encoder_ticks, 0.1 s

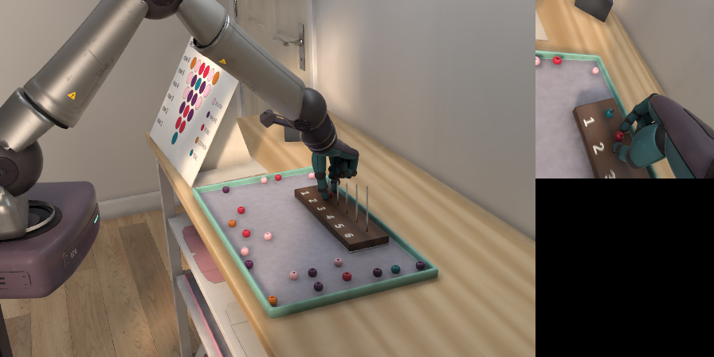R joints -19 48 9 86 44 21 -74, 567 326 42, 0 0 -100, 51 86 0, 10, tips 15 29 124, 15 66 125, 7 43 68, -10 41 59, -22 41 54. Torso joints 689. Camera 521 -921 598, -6 92 -39, 100 4 -5
1827,2589,2148,3031,2549,2284,1208,10,15,29,124,15,66,125,7,43,68,-10,41,59,-22,41,54,689

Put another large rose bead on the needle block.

1823,2578,2142,3034,2545,2292,1218,11,15,29,124,15,65,125,6,43,73,-10,41,63,-22,40,56,689
